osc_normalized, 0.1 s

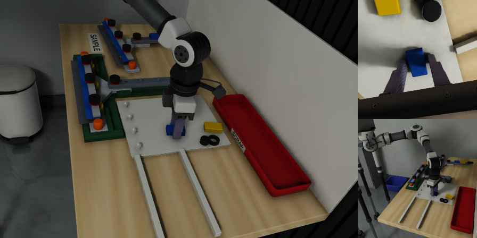R 750 -55 15, -1 -1 -100, -17 -98 1, 40. Base. Camera 512 -601 536, 31 71 -64, 95 -29 15

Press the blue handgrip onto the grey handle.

[0.000, 0.000, 0.000, 0.000, 0.000, 0.000, 0.28, 0.000, 0.000, 0.000]
